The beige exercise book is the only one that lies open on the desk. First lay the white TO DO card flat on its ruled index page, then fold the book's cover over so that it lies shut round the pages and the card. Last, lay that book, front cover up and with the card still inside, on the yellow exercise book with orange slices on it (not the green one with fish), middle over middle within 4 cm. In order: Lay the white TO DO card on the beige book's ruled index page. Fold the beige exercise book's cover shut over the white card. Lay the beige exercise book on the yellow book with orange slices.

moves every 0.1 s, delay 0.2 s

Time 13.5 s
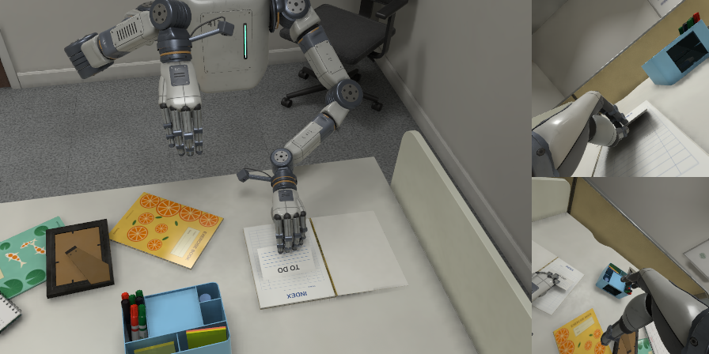C544 R466663452501600500519500402096t515488623i521606624m504606625r487607622l472604602e407649498 L514745444505578438495562578000t516462624i521447626m505448624r487452621l473451609e557703540

L499499503511500501500t500504499i499494499m500494500r500492500l500494500e505487491
L499497505512500501500t499513500i500484499m500487501r500481501l499483500
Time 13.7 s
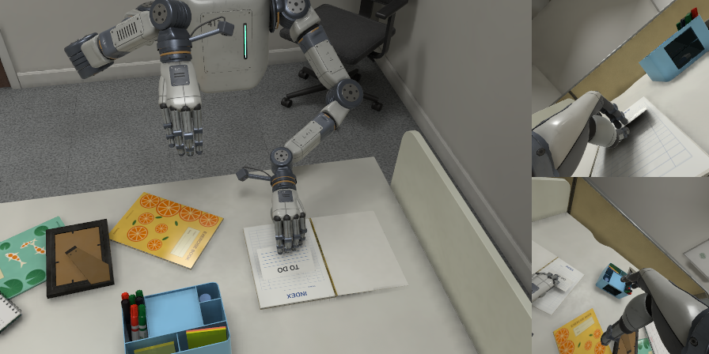C544 R466663452501600500519500402096t515488623i521606624m504606625r487607622l472604602e407649498 L514746445504582442494558581003t516463624i521445626m505446624r487450621l473449609e557703540

L500495506514500501500t499509501i501489499m500492501r500489501l500491500
L500492503517501501500t500509501i501490500m500490501r500491500l499487500
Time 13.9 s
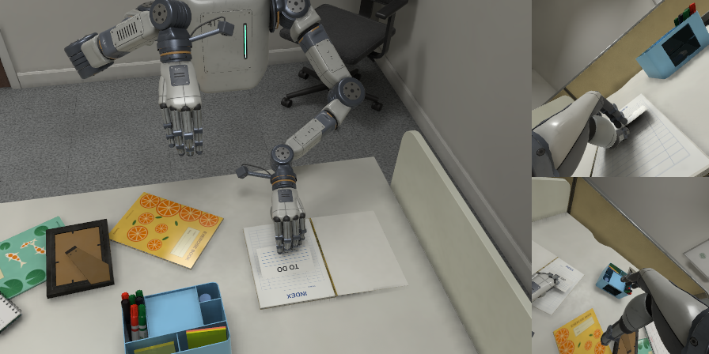C544 R466663452501600500519500402096t515488623i521606624m504606625r487607622l472604602e407649498 L514746446504586449494551586006t516465624i520444626m505444624r487447621l473447609e558700538

L502490497517502502500t500504500r500494500l501491500
L508493487516505505500t500504500i500496500m499494500r500493500l501491500
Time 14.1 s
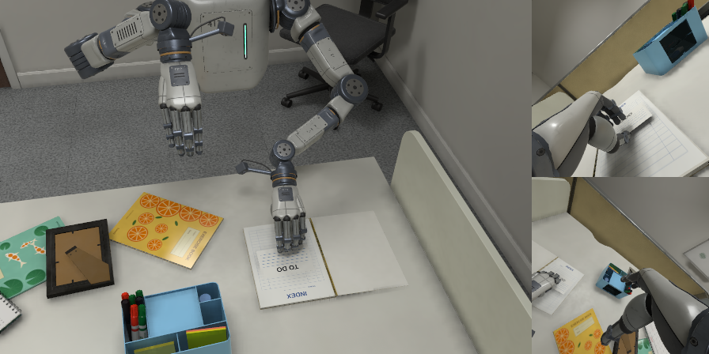C544 R466663452501600500519500402096t515488623i521606624m504606625r487607622l472604602e407649498 L514745447503591458493542591024t515473624i520433625m505436625r487435622l472436610e559697536

L513497478514508507500t500503500i500497500m499496500r500494500l501494500
L516501474511509508500t500503500m500496500l500496500
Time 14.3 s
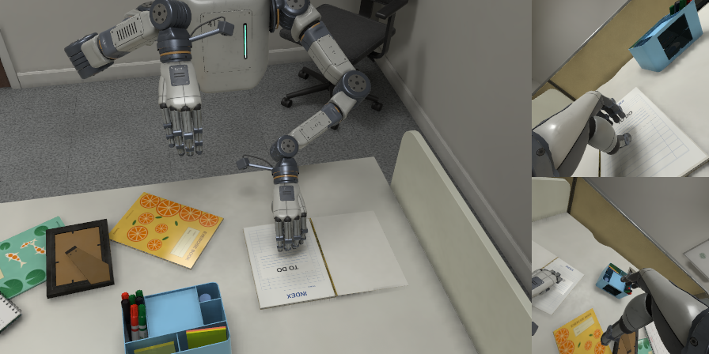C544 R466663452501600500519500402096t515488623i521606624m504606625r487607622l472604602e407649498 L514743447502595470494530595031t515476624i521430625m505431626r487432622l472430610e560692533

L516503474509510508500t500503500i500498500m500497500r500497500l500497500
L513504479507508506500t500502500
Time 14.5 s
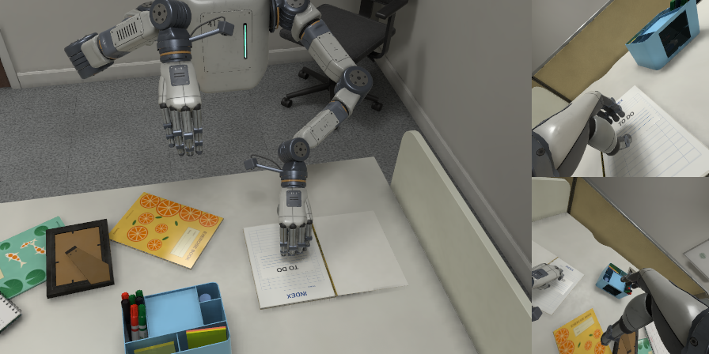C544 R466663452501600500519500402096t515488623i521606624m504606625r487607622l472604602e407649498 L517743443496598481498519598035t515478624i521428625m504429625r487428622l473426610e560687530

L509502484504505505500
L505502492502503503500
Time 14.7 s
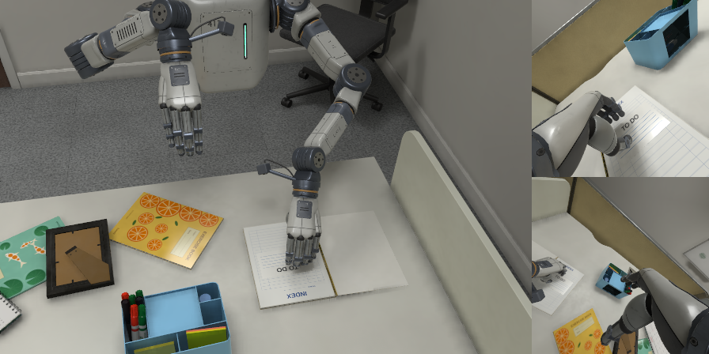C544 R466663452501600500519500402096t515488623i521606624m504606625r487607622l472604602e407649498 L520744438488599488504512599038t515480624i521427625m504426626r487426622l473424610e557684526

hold
hold
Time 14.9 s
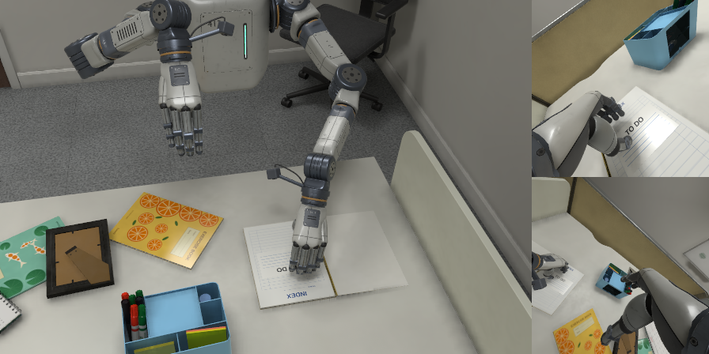C544 R466663452501600500519500402096t515488623i521606624m504606625r487607622l472604602e407649498 L522744434484598492508509599040t515480624i521426625m504426625r487425622l473424610e554683524

hold
L500500500
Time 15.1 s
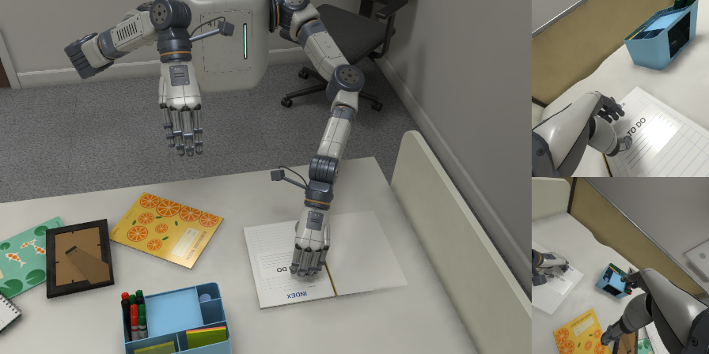C544 R466663452501600500519500402096t515488623i521606624m504606625r487607622l472604602e407649498 L523744433483598493509509599040t515481624i521426625m504426625r487425622l473423610e553683523

hold
Lt502500500i500498500
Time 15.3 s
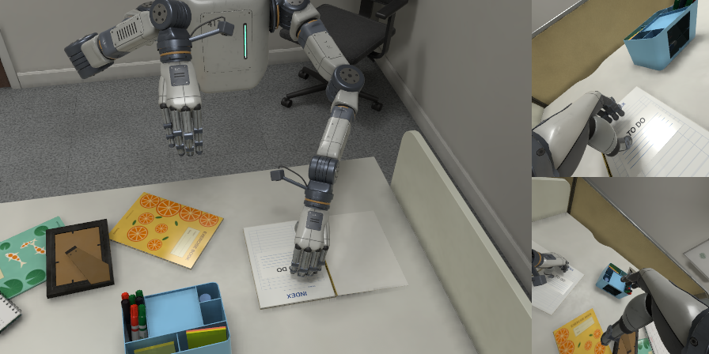C544 R466663452501600500519500402096t515488623i521606624m504606625r487607622l472604602e407649498 L523744434483598493509509599040t515481624i521426625m504426625r487425622l473423610e553683523

Lt516492501i502481500m500490502r500497500
Lt541473493i506457492m500467503r498482501l496492499
Lt550452477i511443477m501436487r494452493l490480495
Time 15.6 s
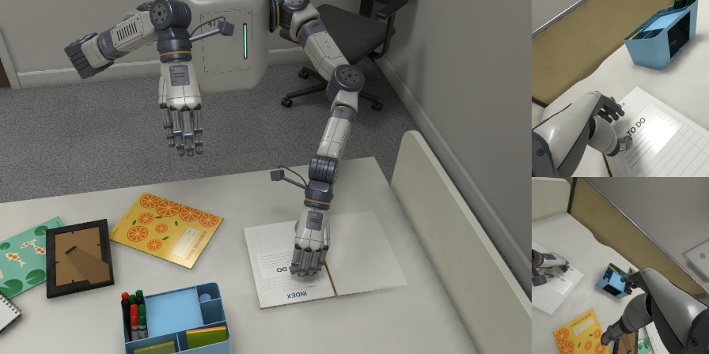C544 R466663452501600500519500402096t515488623i521606624m504606625r487607622l472604602e407649498 L523744433483598493509509599041t516480624i521424625m504425626r487425622l473423610e553683523

Lt535442463i511452471m502435474r491438477l483464483
Lt512456469i507475481m502455472r492451472l484466479
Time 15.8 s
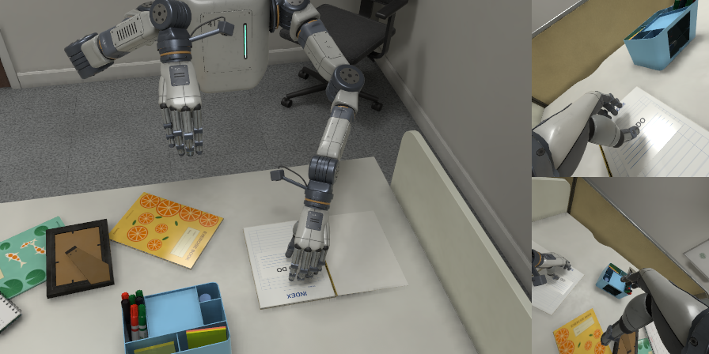C544 R466663452501600500519500402096t515488623i521606624m504606625r487607622l472604602e407649498 L523744433483598493509509599052t546465622i525394622m504402629r486413623l470418609e553683523

Lt500479484i503488487m501481482l489479483
Lt496492495m500493492r499491490l494488487
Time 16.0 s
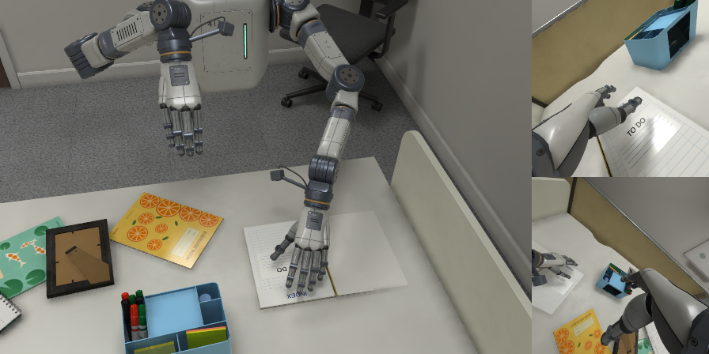C544 R466663452501600500519500402096t515488623i521606624m504606625r487607622l472604602e407649498 L523744433483598493509509599054t572427597i533361602m505355610r480367609l459394600e553683523

Lt498497498
Lt499498499
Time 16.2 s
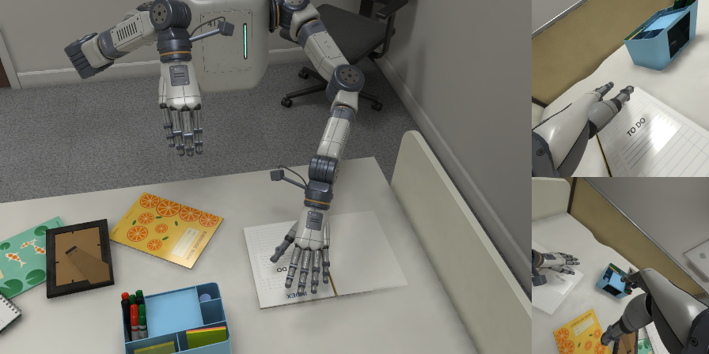C544 R466663452501600500519500402096t515488623i521606624m504606625r487607622l472604602e407649498 L523744433483598493509509599049t570414588i534356596m506345600r477354596l452381588e553683523

L500502500l501500500
L501506498t499499499i500499499m500502502r500502502l501502502
